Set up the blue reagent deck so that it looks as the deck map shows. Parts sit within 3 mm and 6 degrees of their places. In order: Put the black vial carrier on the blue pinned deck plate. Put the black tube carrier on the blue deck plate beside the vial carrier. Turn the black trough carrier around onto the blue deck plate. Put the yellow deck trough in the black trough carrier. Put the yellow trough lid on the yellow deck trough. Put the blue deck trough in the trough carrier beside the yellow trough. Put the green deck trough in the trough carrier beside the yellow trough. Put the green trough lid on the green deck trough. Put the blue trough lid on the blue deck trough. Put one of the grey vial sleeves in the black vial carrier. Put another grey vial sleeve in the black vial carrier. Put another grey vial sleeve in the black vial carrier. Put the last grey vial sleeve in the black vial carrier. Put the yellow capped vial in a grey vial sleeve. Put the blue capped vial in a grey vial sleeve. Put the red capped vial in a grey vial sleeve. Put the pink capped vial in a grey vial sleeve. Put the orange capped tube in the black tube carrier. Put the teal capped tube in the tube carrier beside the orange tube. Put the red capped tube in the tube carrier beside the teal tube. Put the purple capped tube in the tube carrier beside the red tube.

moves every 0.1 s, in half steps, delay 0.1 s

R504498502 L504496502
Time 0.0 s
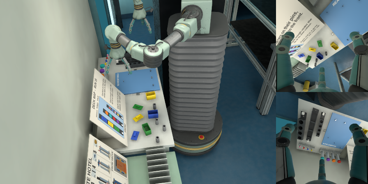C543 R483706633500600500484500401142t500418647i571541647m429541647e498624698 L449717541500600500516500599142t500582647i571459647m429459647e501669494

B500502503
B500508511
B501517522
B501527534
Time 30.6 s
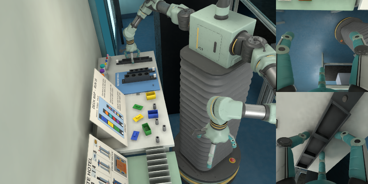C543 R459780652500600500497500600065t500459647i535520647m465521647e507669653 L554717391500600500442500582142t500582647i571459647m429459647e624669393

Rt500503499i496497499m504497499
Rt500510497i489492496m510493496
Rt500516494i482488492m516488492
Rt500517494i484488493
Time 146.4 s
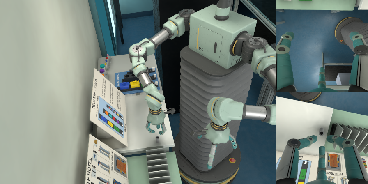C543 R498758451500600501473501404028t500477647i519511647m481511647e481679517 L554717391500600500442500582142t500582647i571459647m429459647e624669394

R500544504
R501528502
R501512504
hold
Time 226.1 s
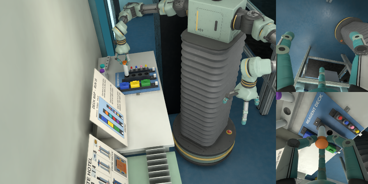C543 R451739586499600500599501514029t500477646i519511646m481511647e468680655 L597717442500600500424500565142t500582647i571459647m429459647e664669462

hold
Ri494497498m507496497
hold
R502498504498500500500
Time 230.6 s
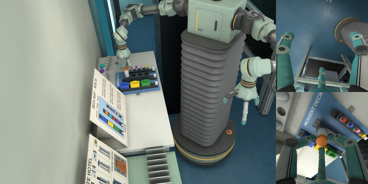C543 R451748586499600499599501514037t500473646i522513646m476513647e469682655 L597717442500600500424500565142t500582647i571459647m429459647e664669462

R420478534
R400492542502504500500
R391496546502504500500
R387496546502506500500
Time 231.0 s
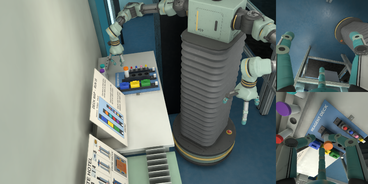C543 R438743592500600499599500513039t500472646i524514646m475514647e469680656 L597717442500600500424500565142t500582647i571459647m429459647e664669462

R387498546502506500500
R393506543
R402512540502504502500
R425522531
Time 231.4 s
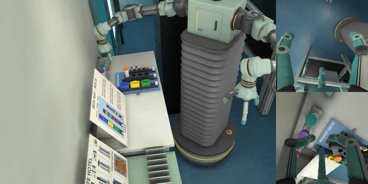C543 R418743600501600500600499510039t500472646i524514646m475514647e467682650 L597716442500600500424500565142t500582647i571459647m429459647e664669462

R450526522
R477520511
R493508505
hold
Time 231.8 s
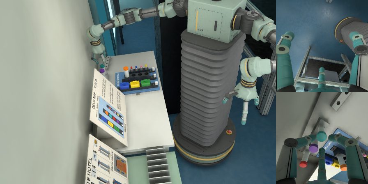C543 R407747604501600500600499509039t500472646i524514646m475514647e465685643 L597717442500600500424500565142t500582647i571459647m429459647e664669462

hold
hold
hold
hold
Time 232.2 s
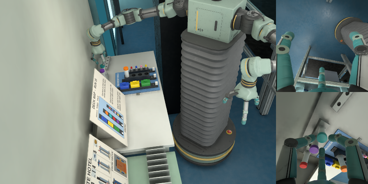C543 R406748604500600501600500509039t500472646i524514646m475514647e465685643 L597716442500600500424500565142t500582647i571459647m429459647e664669462

hold
R502496500
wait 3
R504504501498502500500
R506510501
R506524501
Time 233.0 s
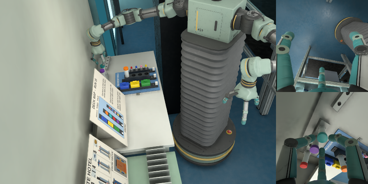C543 R406748604500600500600500508039t500472646i524514646m475514647e465685643 L597716442500600500424500565142t500582647i571459647m429459647e664669462

R504532500
R504532501
R502522502
R502510502
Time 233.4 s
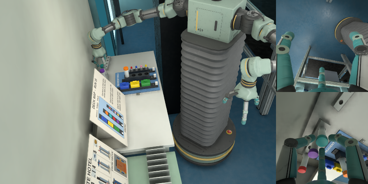C543 R407754604500600500600500508039t500472646i524514646m475514647e466688643 L597716442500600500424500565142t500582647i571459647m429459647e664669462

hold
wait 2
Rt500504500i496498500m505498500
hold
Rt500504501m505497500
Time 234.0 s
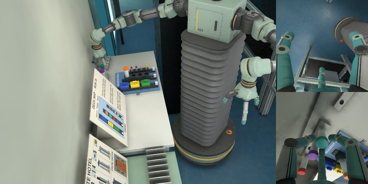C543 R407755604500600500600500508038t500473646i523513646m476514647e466689643 L597716442500600500424500565142t500582647i571459647m429459647e664669462

Rt500504501i496498501m505497500
Rt500500501i499499500m501499500
Rt500503498i496498498m504497498
Rt500506497i492495496m509495496
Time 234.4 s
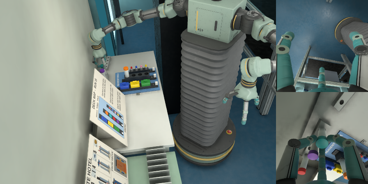C543 R407755604500600500600500508031t500476648i520512647m480512647e466688643 L597716442500600500424500565142t500582647i571459647m429459647e664669462

Rt500508496i491495496m510494495
R502488502
R504472501
R506444501500502502500i491495496m509495496
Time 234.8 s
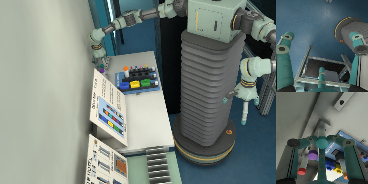C543 R407754604500600500600500508029t500477646i520511646m481511646e466688643 L597716442500600500424500565142t500582647i571459647m429459647e664669462

R510412499500504502500
R524388495500512500500e494450517
R543376489500520500500e497444525
R567382484500530498500
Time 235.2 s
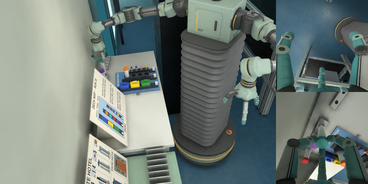C543 R409739603500600500600500504029t500477646i520511646m481511646e465683646 L597716442500600500424500565142t500582647i571459647m429459647e664669462

R584390478500534500500
R598410474500538498500
R609430468500542498500
R617456465500546498500
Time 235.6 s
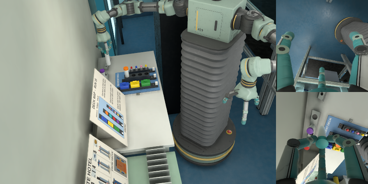C543 R423721599499600500599501483028t500478646i520511646m481511646e467673653 L597716442500600500424500565142t500582647i571459647m429459647e664668462

R620478463500548498500
R620492461500548498500
R620498463500548498500
R617498467500546498500
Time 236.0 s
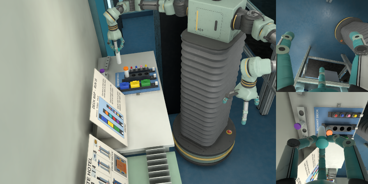C543 R443717592499600500590501456028t500478646i520511646m481511646e468670658 L597717442500600500424500565142t500582647i571459647m429459647e664669462

R605498473500544498500
R582500482500536498500
R555500487500524498500
R530514494500514498500
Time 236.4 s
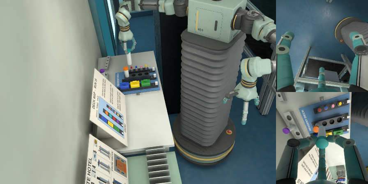C543 R461717588499600501576501435028t500478646i520511646m481511646e468669657 L597717442500600500424500565142t500582647i571459647m429459647e664669462

R512538499
R504570501500502498500
R500596502
R500598502
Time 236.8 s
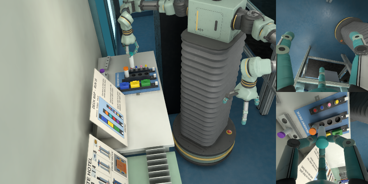C543 R463726587500600501573501432028t500478646i520511646m481511646e468671657 L597717442500600500424500565142t500582647i571459647m429459647e664669462

R500578502
R502548502
hold
hold
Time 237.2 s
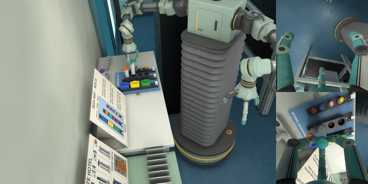C543 R463739587500600501573500432028t500478646i520511646m481511646e468676657 L597717442500600500424500565142t500582647i571459647m429459647e664669462

hold
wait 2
R500498502498500500500
R498502502496500499500
R500506502
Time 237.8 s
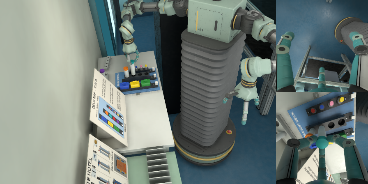C543 R463739587500600501573500432028t500478646i520511646m481511646e469676657 L597717442500600500424500565142t500582647i571459647m429459647e664669462

R500508502
R502510502
R502510502
R502510502
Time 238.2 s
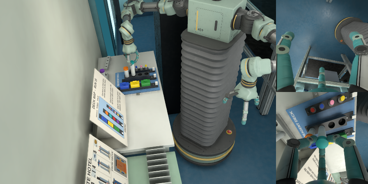C543 R462741587501600499573499432028t500478646i520511646m481511646e469676658 L597716442500600500424500565142t500582647i571459647m429459647e664669462

R502510500
R500512502
R502512502
R502510502
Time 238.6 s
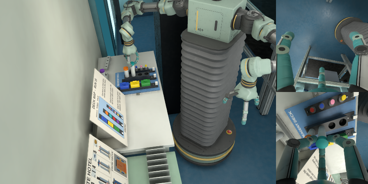C543 R462743587501600499573499432028t500478646i520511646m481511646e469677657 L597717442500600500424500565142t500582647i571459647m429459647e664669462

R502510502
R500510500
R502510502
R502510502
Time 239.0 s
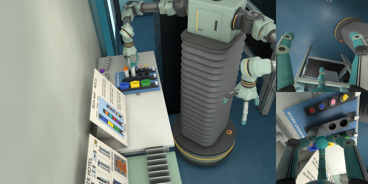C543 R462746587501600499573499432028t500478646i520511646m481511646e469678657 L597717442500600500424500565142t500582647i571459647m429459647e664669462

R502510502
R502512502
R502512502
R502510502
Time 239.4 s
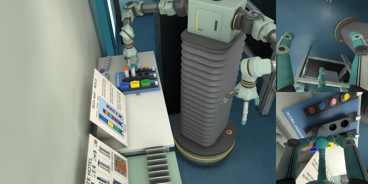C543 R462748587501600499573499432028t500478646i520511646m481511646e469679657 L597717442500600500424500565142t500582647i571459647m429459647e664669462

R500510502
R500510502
R502510502
R502506502
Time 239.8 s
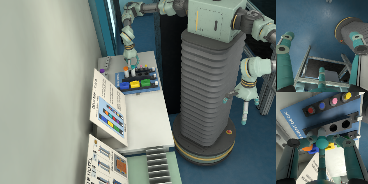C543 R462751587501600499573499432028t500478646i520511646m481511646e469680657 L597717442500600500424500565142t500582647i571459647m429459647e664669462

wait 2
Rt500505499i493496497m507496497
R500496502t500502499i497499499m502499499
R502494502t500499500i501500500m499500500
R502490502t500498500i502501500m498501500
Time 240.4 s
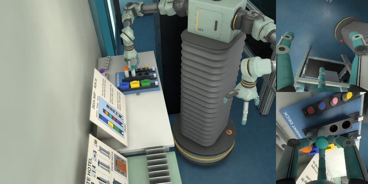C543 R462752587501600499573499432029t500477646i520511646m481511647e469680657 L597717442500600500424500565142t500582647i571459647m429459647e664669462

R502478502t500497500i503502500m498502500
R498464498t500497500m498502500
R485454492500504500500t500498500m497502500
R464452484500506500500t500499500i501501500
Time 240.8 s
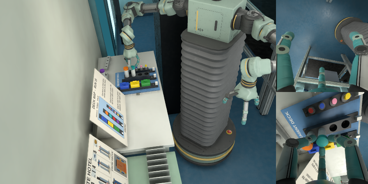C543 R462749587501600499573499432036t500474646i523513646m478513647e469679657 L597717442500600500424500565142t500582647i571459647m429459647e664669462

R430464474500512500500t500499500
R400480470498518500500m499500500
R379494469498524498500i501500500
R371498470498526498500
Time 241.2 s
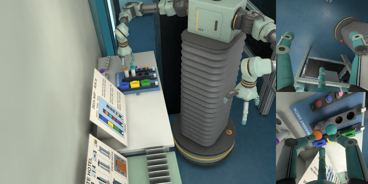C543 R452742583501600499569499427039t500472646i523514646m476514647e467679652 L597716442500600500424500565142t500582647i571459647m429459647e664669462

R375498463498528500500
R379498450496528502500
R387496435496528502500
R396496424496526502500
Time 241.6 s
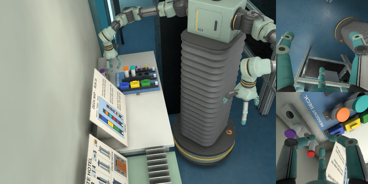C543 R429743576502600497555496417040t500472646i524514646m476514647e463682640 L597717442500600500424500565142t500582647i571459647m429459647e664669462

R416496426498522502500
R438498435499516504500
R465502458500510504500
R483510480
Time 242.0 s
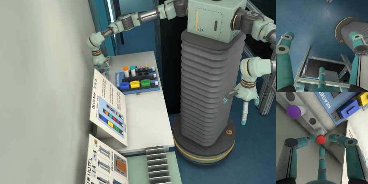C543 R413743564502600495543495410040t500472646i524514646m476514647e461683618 L597717442500600500424500565142t500582647i571459647m429459647e664668462

R496522497500502502500
R500528502
R502522502
hold
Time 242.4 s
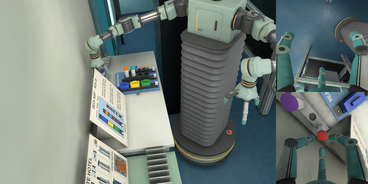C543 R410746561501600495541495409040t500472646i524514646m476514647e462685612 L597716442500600500424500565142t500582647i571459647m429459647e664668462

hold
hold
hold
hold
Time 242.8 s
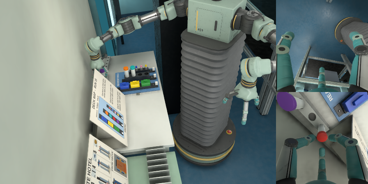C543 R410748561501600495541496409040t500472646i524514646m476514647e462685612 L597717442500600500424500565142t500582647i571459647m429459647e664668462

hold
R502498504
R502498504
hold
R504496503
hold
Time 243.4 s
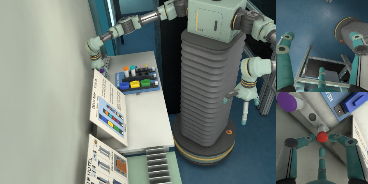C543 R410748561501600495541496409040t500472646i524514646m476514647e462686612 L597717442500600500424500565142t500582647i571459647m429459647e664668462

hold
hold
R504504500
R504512500498500500500
R504526500
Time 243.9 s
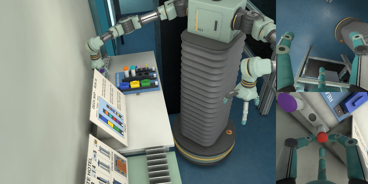C543 R410748561500600495541496409040t500472646i524514646m476514647e462686612 L597717442500600500424500565142t500582647i571459647m429459647e664668462

R502534502
R502532502
R502522502
R504512501
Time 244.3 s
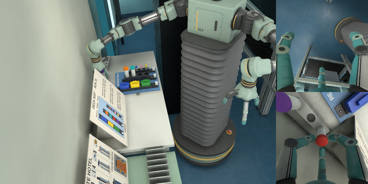C543 R410753561501600495541495409040t500472646i524514646m476514647e463688611 L597717442500600500424500565142t500582647i571459647m429459647e664668462

hold
hold
hold
Rt500504500i497498500m504498500
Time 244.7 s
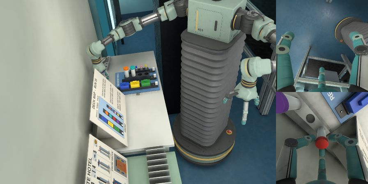C543 R410755561501600494541495409040t500472646i524514646m476514647e463689611 L597717442500600500424500565142t500582647i571459647m429459647e664668462

R502494504t500505500i496498500m505497500
Rt500505500i496498500
Rt500505500i496498500m505497500
R502496502t500501500i496498500m501499500
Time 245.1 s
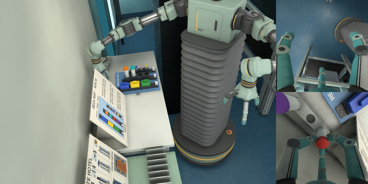C543 R410755561500600495541495409031t500477647i521512647m480512647e463689611 L597717442500600500424500565142t500582647i571459647m429459647e664668462

Rt500503499i496498499m505497498
Rt500506497i492496496m509495495
Rt500508496i491495495m511494494
Rm510494495
Rt500507497i491495496
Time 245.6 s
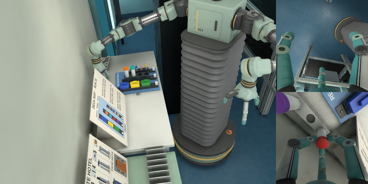C543 R410755561500600495541495409029t500478646i520511646m481511646e463689611 L597717442500600500424500565142t500582647i571459647m429459647e664668462

Rm509495496
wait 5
R502494502
R502482502
R504462501e494478499
R504430503
